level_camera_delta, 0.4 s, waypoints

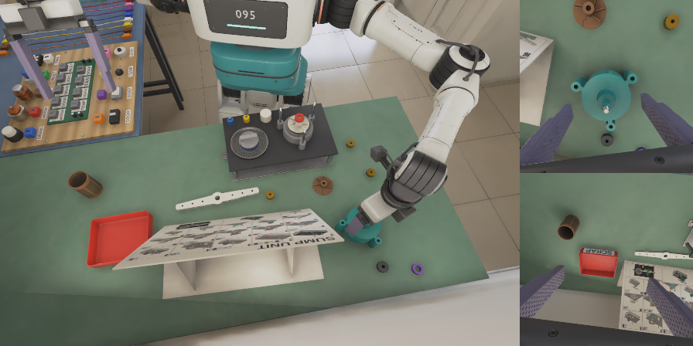R -414 448 434, 5 88 -48, 99 0 12, 128. L 252 678 203, 0 100 0, 86 0 50, 106. Base. Camera 1572, -3 90 44, 100 3 0

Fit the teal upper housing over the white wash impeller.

R500500500 L498561502 B500500500
